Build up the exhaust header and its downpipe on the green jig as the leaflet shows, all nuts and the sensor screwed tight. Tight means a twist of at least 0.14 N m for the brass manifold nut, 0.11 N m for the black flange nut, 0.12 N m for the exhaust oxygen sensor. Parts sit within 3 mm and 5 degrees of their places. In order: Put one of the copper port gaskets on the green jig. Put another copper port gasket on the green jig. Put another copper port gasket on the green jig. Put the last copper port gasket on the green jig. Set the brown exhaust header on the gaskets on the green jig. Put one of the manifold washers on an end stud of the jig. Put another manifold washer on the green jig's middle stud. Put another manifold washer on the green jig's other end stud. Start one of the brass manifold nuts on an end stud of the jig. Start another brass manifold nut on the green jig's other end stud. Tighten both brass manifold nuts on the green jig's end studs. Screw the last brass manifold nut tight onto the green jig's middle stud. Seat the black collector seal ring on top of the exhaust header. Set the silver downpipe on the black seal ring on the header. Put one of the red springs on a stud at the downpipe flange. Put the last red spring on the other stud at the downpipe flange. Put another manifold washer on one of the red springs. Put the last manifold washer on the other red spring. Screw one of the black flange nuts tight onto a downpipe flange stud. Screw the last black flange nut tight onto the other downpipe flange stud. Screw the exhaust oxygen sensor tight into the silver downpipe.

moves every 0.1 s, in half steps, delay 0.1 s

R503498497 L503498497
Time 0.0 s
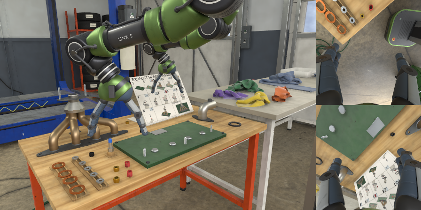C515 R516561546500600500400500507126t500425646i512574647m488574647e561488490 L475561404500600500600500493126t500575645i512426647m488426647e533478371

B500500497
B501500489
B503499477
B505499466
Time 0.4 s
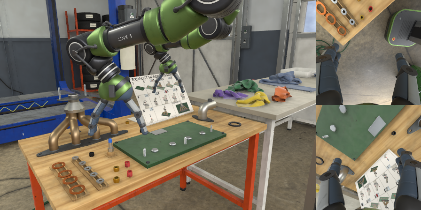C515 R518561547500600500400500509126t500425646i512574647m488574647e562488490 L475561406500600500600500491126t500575645i512426647m488426647e533478372

B506498455
B507498445
B508497436
B509497429
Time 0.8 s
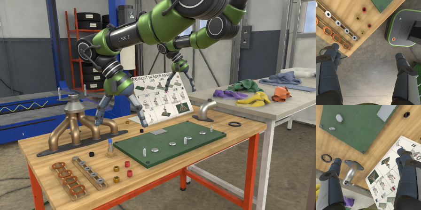C515 R537561560500600500403500522126t500425646i512574647m488574647e571487497 L475561426500600500597500478126t500575645i512426647m488426647e528478383

B509497423
B509497419
B510496417
B511496416
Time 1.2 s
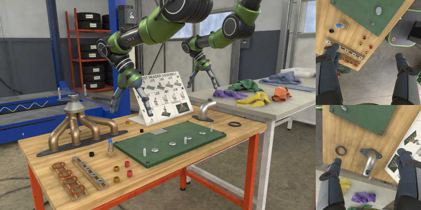C515 R570561575500600500410500543126t500425646i512574647m488574647e589488505 L481561457500600500590500457126t500575645i512426647m488426647e523478403

B510497417
B510497420
B509497425
B509497430
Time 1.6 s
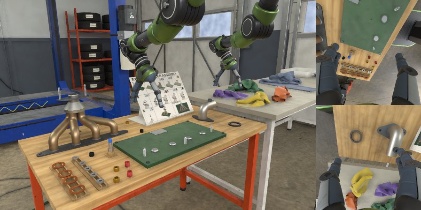C515 R608561582500600500422500563126t500425646i512574647m488574647e611488510 L494561489500600500578500437126t500575645i512426647m488426647e522478426

B507498438
B507498447
B505498457
B504498468
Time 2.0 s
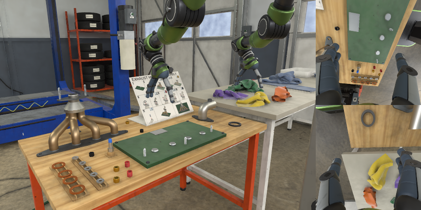C515 R636561582500600500434500575126t500425646i512574647m488574647e627488510 L508561509500600500566500425126t500575645i512426647m488426647e525478444

B502499479
hold
hold
hold
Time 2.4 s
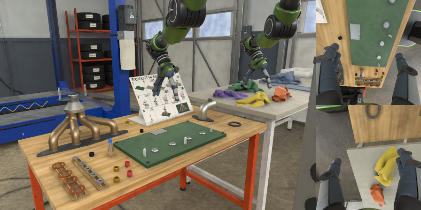C515 R645561581500600500438500578126t500425646i512574647m488574647e634488509 L513561515500600500562500422126t500575645i512426647m488426647e528478450

hold
hold
hold
L502498498
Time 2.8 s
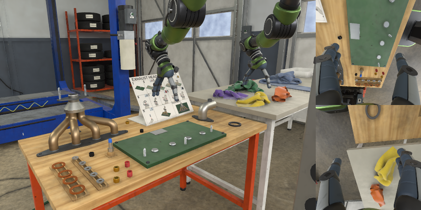C515 R645561581500600500438500578126t500425646i512574647m488574647e634488509 L512561514500600500562500422126t500575645i512426647m488426647e528478450

hold
hold
R499496496
hold
hold
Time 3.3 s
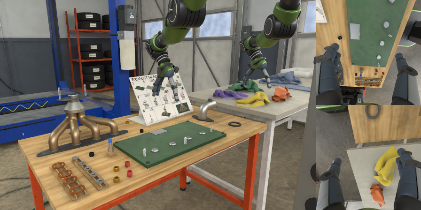C515 R645561581500600500438500578126t500425646i512574647m488574647e634488509 L513561514500600500562500422126t500575645i512426647m488426647e528478450

E502500
E518501
E546502
R499498496 E581504
E611506
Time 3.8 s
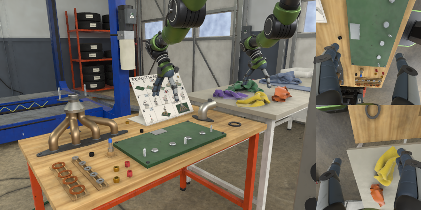C515 R645561581500600500438500578126t500425646i512574647m488574647e634488510 L513561514500600500562500422126t500575645i512426647m488426647e528478450

E629507
E629507
E612506
E580504
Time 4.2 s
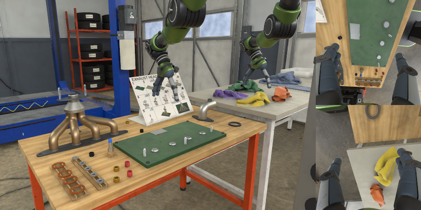C515 R645561581500600500438500578126t500425646i512574647m488574647e634488509 L513561514500600500562500422126t500575645i512426647m488426647e528478450

hold
hold
hold
hold
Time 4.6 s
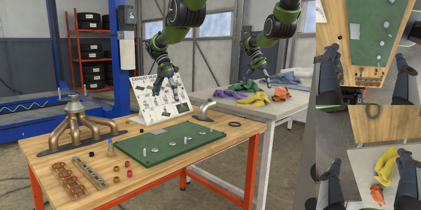C515 R645561581500600500438500578126t500425646i512574647m488574647e634488509 L513561514500600500562500422126t500575645i512426647m488426647e528478450

hold
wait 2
R501500518510496500500 L493502515510498503500t500491500i500509500m500509500
R500502536520490501500 L487508533519496508500t500488500i500512500m500512500
R486498537522482502500 L476514530522500507500t500489500i500511500m500511500
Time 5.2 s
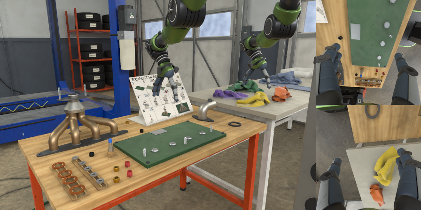C515 R645561582500600502437499578126t500425646i512574647m488574647e634488509 L512562515499600502562502422122t500570646i512431647m488431647e528478450

R464488523517472501500 L464520510518508507500t500489500i500511500m500511500
R427474498512456502500 L442530470512524504500t500489500i500511500m500511500
R391460480507440501500 L420538434507540501500t500489500i500511500m500511500
R362450464503426500500 L402542402504552501500t500489500i500511500m500511500
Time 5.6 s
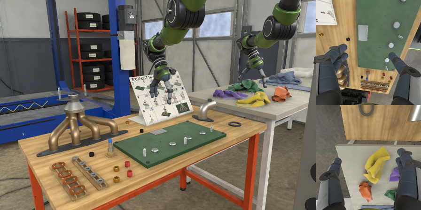C515 R639560586498599510425492566126t500425646i512574647m488574647e632489507 L506565517496599511558511419094t500556646i512445647m488445647e527479449

R347442458501416498500 L392540378502560501500t500489500i500511500m500511500
R341440453501412496500 L389532366500564503500t500495500i500504500m500504500
R342440451501410493500 L393524359499566502500t500492500i500506500m500506500
R341438450499410492500 L398512352498566503500t500498500i500503500m500503500
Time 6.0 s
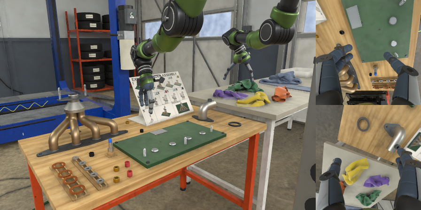C515 R615551580495599510404492528126t500425646i512574647m488574647e625494497 L490571500500599513530513405073t500546646i512455647m488455647e523486438

R342438448497410490500 L403504349498566503500t500494499i500505499m500505499
R342436448495414491500 L406496346498564506500t500482496i500515498m500515498
R349438449492418491500 L407492344498562506500t500494500i500504500m500504500
R367446455490430490500 L409486341498560506500t500504501i500498501m500498501
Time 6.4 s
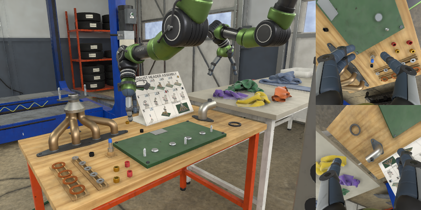C515 R591542573497600506402498481126t500425646i512574647m488574647e618495491 L474572477504599512496513401051t500533644i512465646m488465646e524493423

R393456464491444493500 L412484341495556506500i500494501m500494501
R432472476494466495500 L413480339495552506500i500496500m500496500
R464484487496482499500 L415478340494548508500
L418476340494544508500
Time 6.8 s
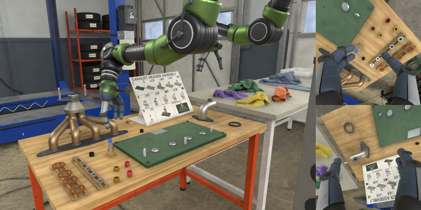C515 R574536567500600501411501454126t500425646i512574647m488574647e611494490 L460570453505599510466511407063t500541646i512460647m488460647e527498409

L419474341491540508500
L419474341491534508500
L423476347490528510500
L431480366491522508500
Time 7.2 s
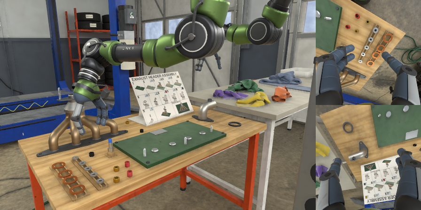C515 R573535567500600500412500452126t500425646i512574647m488574647e610493490 L448567428504600505447506415064t500541646i512460647m488460647e531500400

L445484392491516508500
L464488430
hold
hold
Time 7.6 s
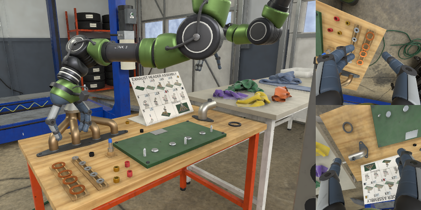C515 R573535567500600500412500452126t500425646i512574647m488574647e610493491 L439565412501600501440501420064t500541646i512460647m488460647e531500397

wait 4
R504498498
L504498498
hold
R504498498
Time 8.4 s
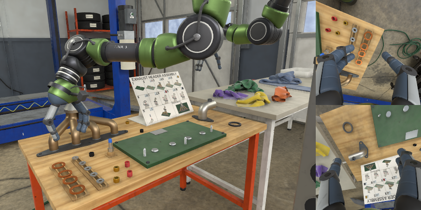C515 R573535567500600500412500452126t500425646i512574647m488574647e610493490 L439564411500600501440500420064t500541646i512460647m488460647e531500396

hold
L501498498
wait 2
R501502498 L501500498
R501512498e498510503 L501510498e496512502
R501526498e498526503 L501524498e496526502
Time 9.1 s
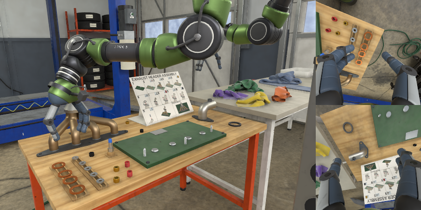C515 R574535567500600500412500452126t500425646i512574647m488574647e610494490 L439564411500600501440500420064t500541646i512460647m488460647e531500396

R501544498e498542503 L503542500e496544502
R503558500e499552502 L503558500e496552502
R503566500e499556502 L503566500e496556502
R503564500e499556502 L501566498e496556502
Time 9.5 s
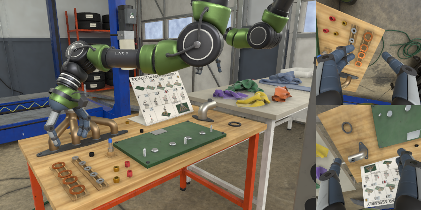C515 R574541567500600500412500452126t500425646i512574647m488574647e610499490 L439570411500600501440500420064t500541646i512460647m488460647e531505396

R501560498e499556502 L501560498e496556502
R501556498500500500500e498556503 L501556498e496556502
R501556498e498556503 L503556500e496558502
R503556500e498556503 L503556500e496558502
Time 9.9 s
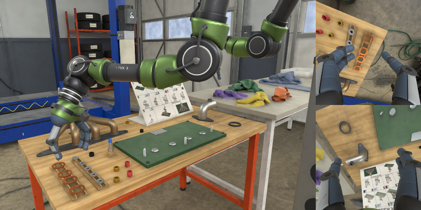C515 R574551567500600500412500452126t500425646i512574647m488574647e610507490 L439580411500600500440500420064t500541646i512460647m488460647e531514396

R503556500e498556503 L503556500e496558502
R503554500e499556502 L501554498e497558500
R501556498e499558502 L501556498e496558502
R501556498e499558502 L501556498e497558500
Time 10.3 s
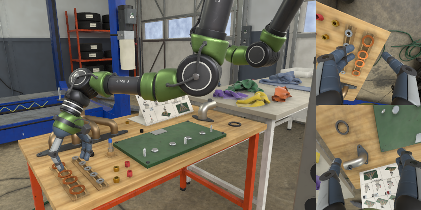C515 R574560567500600500412500452126t500425646i512574647m488574647e610516490 L439589411500600500440500420064t500541646i512460647m488460647e531523396

R501558498e499558502 L501556498e497558500
R501550498e498556503 L501550498e499558502
R503540500e498552503 L503538500e499554502
L503522500
